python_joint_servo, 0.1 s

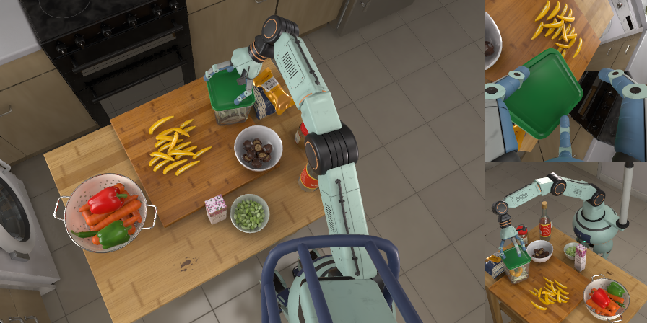R joints 11 43 47 38 81 -29, 671 22 229, 17 56 -81, 95 13 29, 117, tips 0 -70 146, 55 32 146, -59 30 147. Torso joints 286. Camera 112 319 1294, 27 -20 -94, -48 -88 4
arm.servo_j([0.190, 0.758, 0.820, 0.658, 1.407, -0.510])
arm.gripper.move(0.117)
arm.move_thumb(0.000, -0.070, 0.146)
arm.move_index(0.055, 0.032, 0.146)
arm.move_middle(-0.059, 0.030, 0.147)
torso.move(0.286)

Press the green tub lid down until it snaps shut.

arm.servo_j([0.213, 0.719, 0.812, 0.665, 1.456, -0.505])
arm.gripper.move(0.116)
arm.move_thumb(0.000, -0.066, 0.146)
arm.move_middle(-0.059, 0.030, 0.146)
